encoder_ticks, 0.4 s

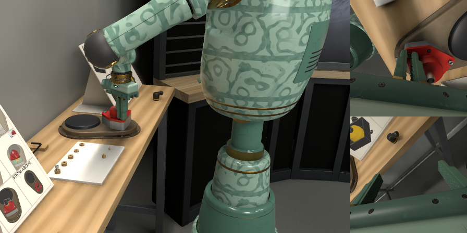R joints -27 65 -25 119 -16 -23 -75, 324 -307 954, 73 29 -62, 4 -92 -39, 110. L joints 52 39 -83 100 84 -93 -6, 381 174 936, 0 -1 -100, 99 -12 0, 9. Torso joints 502. Base. Camera -426 1113 1422, 50 -79 -37, -84 -55 4
1742,2783,1765,3402,1870,1790,1197,110,2640,2486,1105,3189,3005,989,1980,9,502,0,0,2048

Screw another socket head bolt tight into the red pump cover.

1744,2783,1763,3402,1872,1789,1197,110,2658,2487,1081,3188,3006,1001,1389,0,502,0,0,2048
